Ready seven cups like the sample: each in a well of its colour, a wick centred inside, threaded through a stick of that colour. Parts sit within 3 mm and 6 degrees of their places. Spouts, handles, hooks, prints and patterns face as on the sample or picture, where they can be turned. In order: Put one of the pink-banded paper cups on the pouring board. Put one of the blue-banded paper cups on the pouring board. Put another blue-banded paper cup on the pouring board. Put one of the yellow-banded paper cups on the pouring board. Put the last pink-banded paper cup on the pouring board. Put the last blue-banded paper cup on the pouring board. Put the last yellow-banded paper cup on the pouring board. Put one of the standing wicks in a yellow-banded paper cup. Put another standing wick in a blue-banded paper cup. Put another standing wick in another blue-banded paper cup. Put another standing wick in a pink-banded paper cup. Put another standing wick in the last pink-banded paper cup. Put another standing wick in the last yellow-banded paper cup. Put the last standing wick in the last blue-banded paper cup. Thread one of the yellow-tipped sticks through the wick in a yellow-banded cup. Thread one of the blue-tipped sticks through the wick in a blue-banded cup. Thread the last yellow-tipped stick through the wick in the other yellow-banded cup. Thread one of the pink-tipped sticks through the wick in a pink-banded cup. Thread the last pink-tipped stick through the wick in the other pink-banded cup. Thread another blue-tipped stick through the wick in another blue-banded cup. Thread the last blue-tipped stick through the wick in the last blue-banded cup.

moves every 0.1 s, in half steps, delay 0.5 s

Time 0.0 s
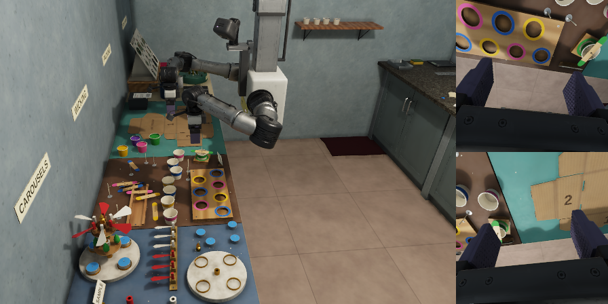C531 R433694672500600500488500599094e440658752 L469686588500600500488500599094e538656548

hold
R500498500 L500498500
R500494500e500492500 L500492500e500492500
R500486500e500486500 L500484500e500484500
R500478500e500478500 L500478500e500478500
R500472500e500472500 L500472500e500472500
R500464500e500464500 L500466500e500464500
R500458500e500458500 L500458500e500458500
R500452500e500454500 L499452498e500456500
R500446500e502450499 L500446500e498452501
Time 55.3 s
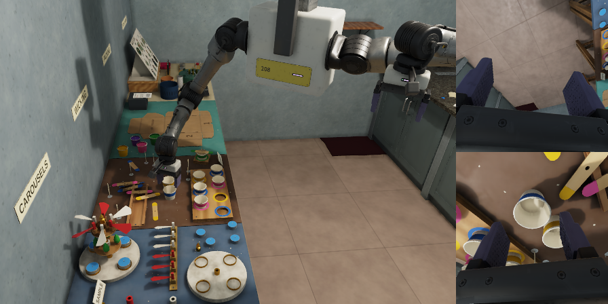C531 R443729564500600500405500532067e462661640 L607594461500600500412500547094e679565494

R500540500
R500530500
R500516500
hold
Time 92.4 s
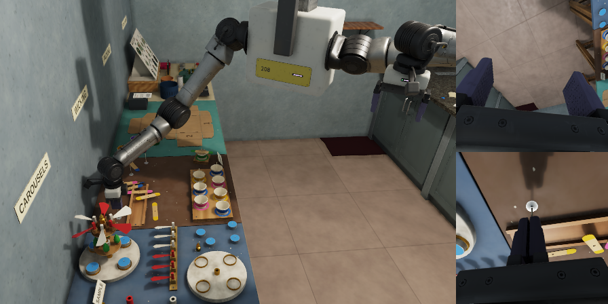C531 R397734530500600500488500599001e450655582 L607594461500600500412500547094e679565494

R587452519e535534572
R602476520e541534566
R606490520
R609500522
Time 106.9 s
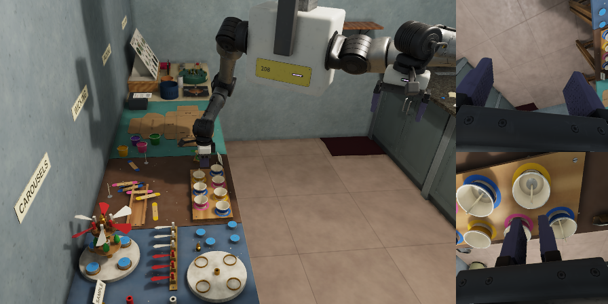C531 R474722593500600500488500599019e497655669 L607594461500600500412500547094e679565494

R403500549
R404500551
R404500551
R404500551
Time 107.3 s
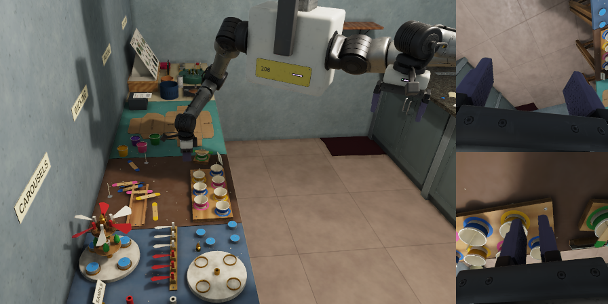C531 R454722604501600500488500599019e486649674 L607594461500600500412500547094e679565494

R404500551
R405500549
R405506549
R410512545
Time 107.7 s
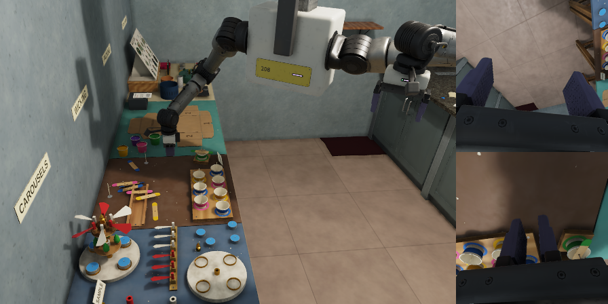C531 R434722615501600500488500599019e476643676 L607594461500600500412500547094e679565494

R440522532
R470528518
R491522506
hold
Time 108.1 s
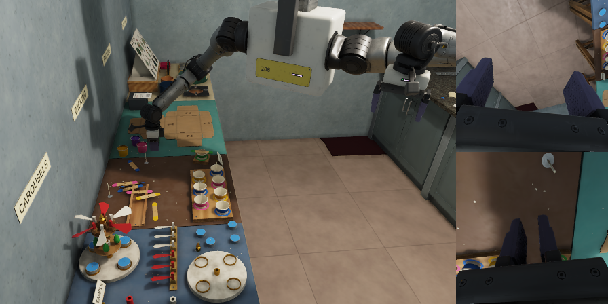C531 R414723625501600500488500599019e467639674 L607594461500600500412500547094e679565494

hold
hold
hold
hold
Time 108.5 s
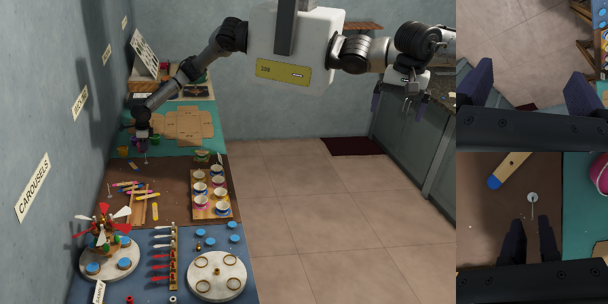C531 R405727630501600500488500599019e463640670 L607594461500600500412500547094e679565494

R500514500
R502528501
R502534500
R502530500
R500518500
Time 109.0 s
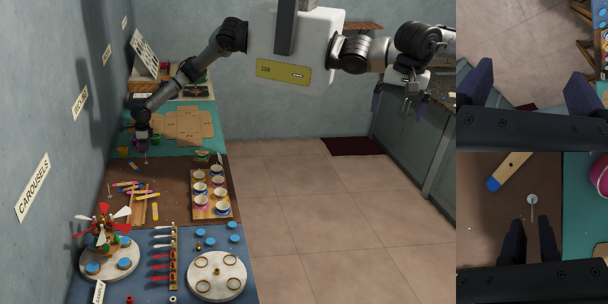C531 R405727630500600500488500599019e463640670 L607594461500600500412500547094e679565494

hold
hold
R500500500500500500481
R500500500
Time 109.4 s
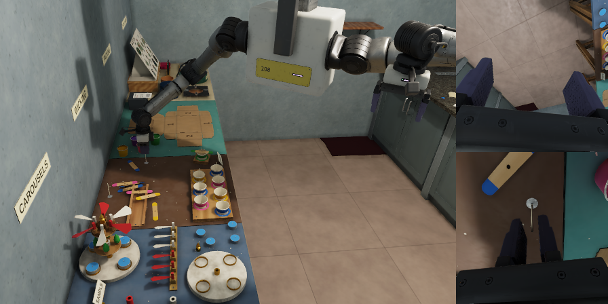C531 R405733630500600500488500599019e463644667 L607594461500600500412500547094e679565494

hold
hold
hold
hold
hold
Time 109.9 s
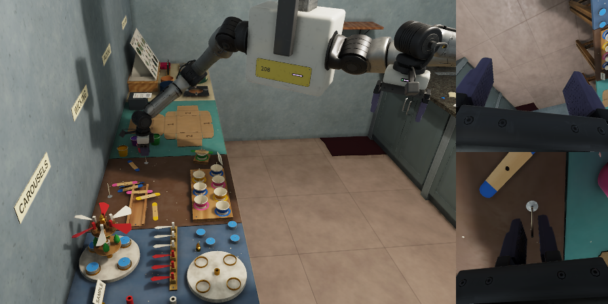C531 R405734630500600500488500599019e463644667 L607594461500600500412500547094e679565494

hold
R500478500
R503456497
R517432487e502460539
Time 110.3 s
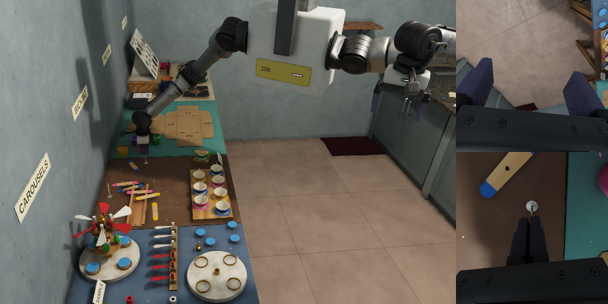C531 R405734630500600500488500599001e463644667 L607594461500600500412500547094e679565494

R538422472
R562434453
R579458439
R592480431
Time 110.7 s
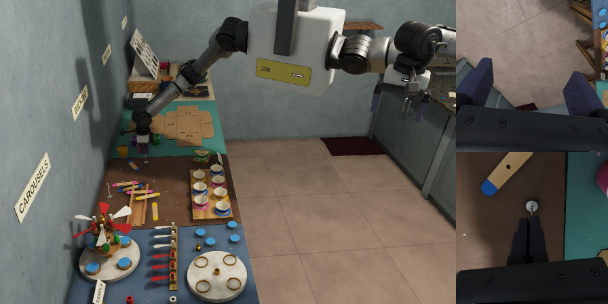C531 R405730629500600500488500599001e463642669 L607594461500600500412500547094e679565494

R593492429
R594500431
R593502429
R593500429
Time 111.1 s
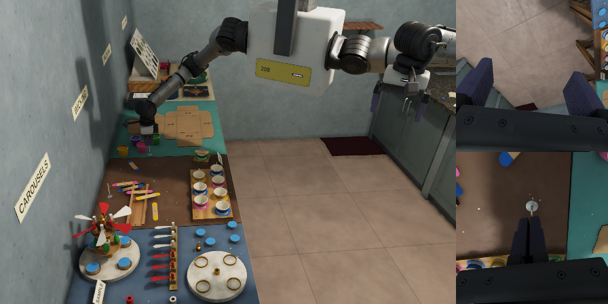C531 R417717621500600500488500599001e467636676 L607594461500600500412500547094e679565494

R591500429
R594500431
R594502431
R592500431
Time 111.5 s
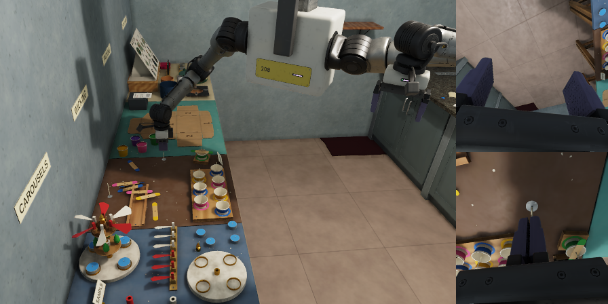C531 R436716606500600500488500599001e473643674 L607594461500600500412500547094e679565494

R591500429
R592500431
R594500431
R592500431
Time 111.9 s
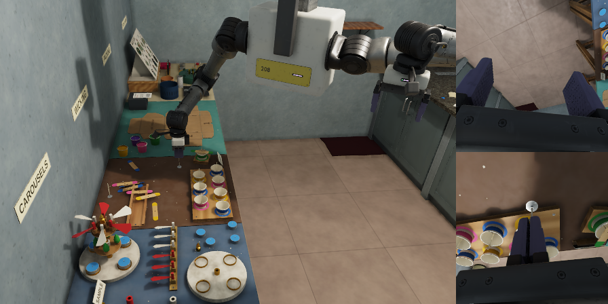C531 R456716592500600500488500599001e480652668 L607594461500600500412500547094e679565494

R591502429e546540439
R592506431e546536437
R587512435
R561522456
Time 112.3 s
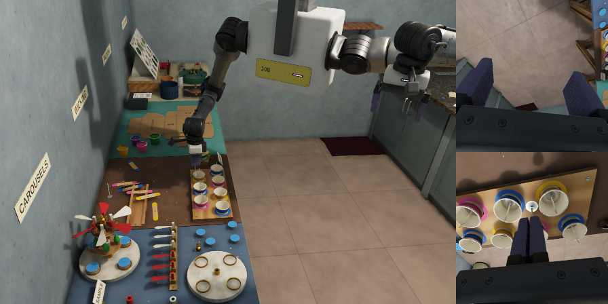C531 R475716577500600500488500599001e489663658 L607594461500600500412500547094e679565494

R533528475
R511522493
hold
hold
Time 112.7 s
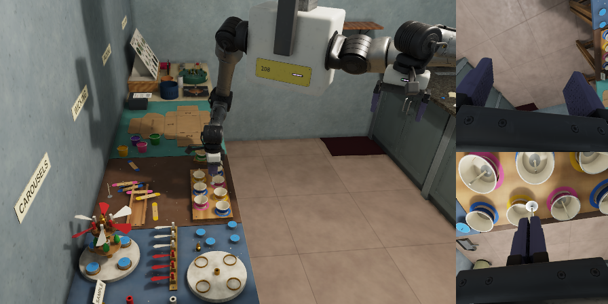C531 R494717563500600500488500599001e499670645 L607594461500600500412500547094e679565494

hold
hold
hold
R500514500
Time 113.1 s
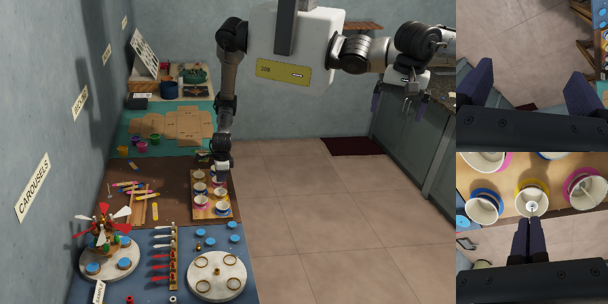C531 R498721560500600500488500599001e503672641 L607594461500600500412500547094e679565494

R498530499
R498542500
R500542500
R500534500
R502522500500500500518
R500510500
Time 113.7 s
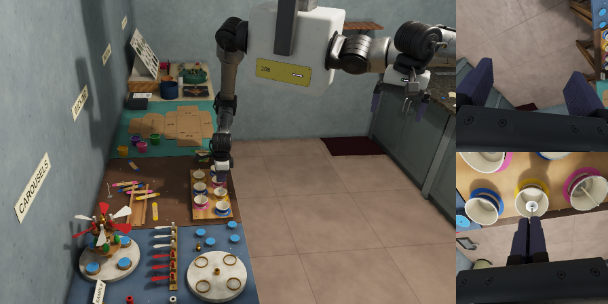C531 R498723560500600500488500599001e503672641 L607594461500600500412500547094e679565494

hold
hold
hold
hold
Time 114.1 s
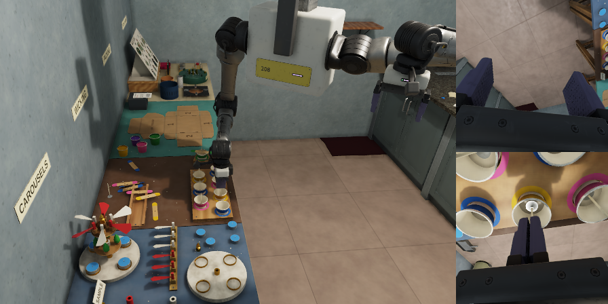C531 R498731560500600500488500599001e503672640 L607594461500600500412500547094e679565494

hold
hold
R500480500
R494462500
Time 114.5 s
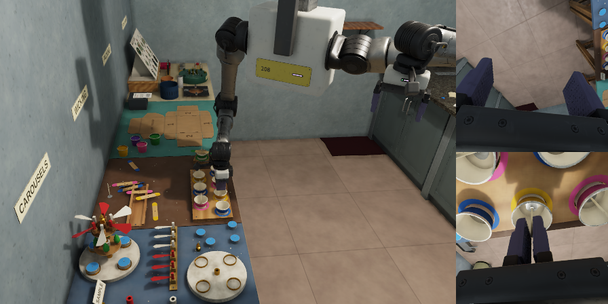C531 R498731560500600500488500599016e503672640 L607594461500600500412500547094e679565494

R459456500e470496505
R422464501e447496503
R395476502e436494500
R389488503e435492498
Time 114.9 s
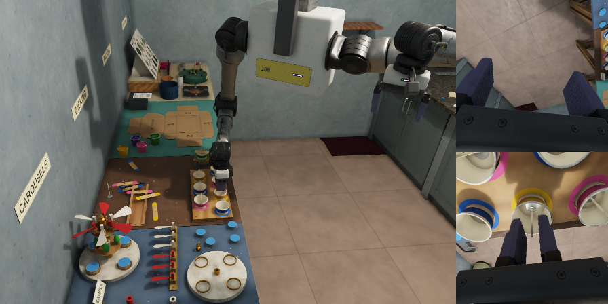C531 R498730560500600500488500599019e503672641 L607594461500600500412500547094e679565494

R389498503e435490496
R387500504
R387500504
R389500503
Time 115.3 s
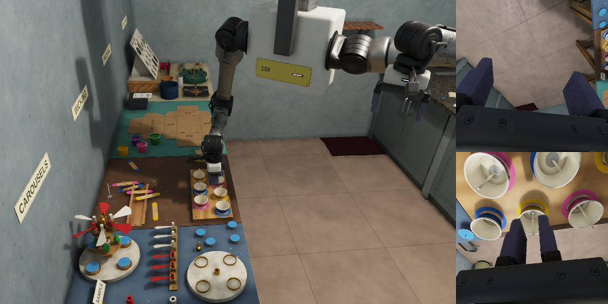C531 R485722560500600500488500599019e494671641 L607594461500600500412500547094e679565494

R389500503
R387498504
R387498504
R389500503
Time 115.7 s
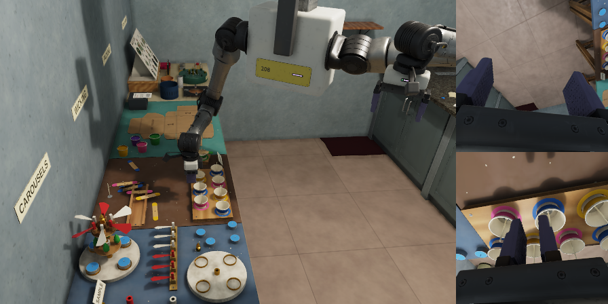C531 R461722561500600500488500599019e481669640 L607594461500600500412500547094e679565494

R389500503
R387500504
R387498502
R389500501
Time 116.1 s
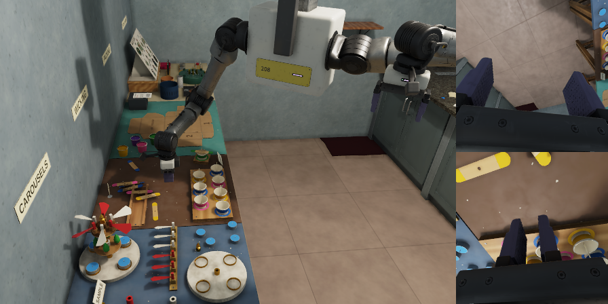C531 R438722562501600500488500599019e469666636 L607594461500600500412500547094e679565494

R389500503
R389502503
R389504503
R398510503
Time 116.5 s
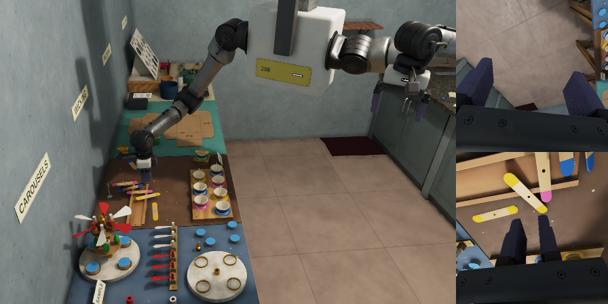C531 R415722562501600500488500599019e458662630 L607594461500600500412500547094e679565494

R429520504
R463528501
R490524501
hold
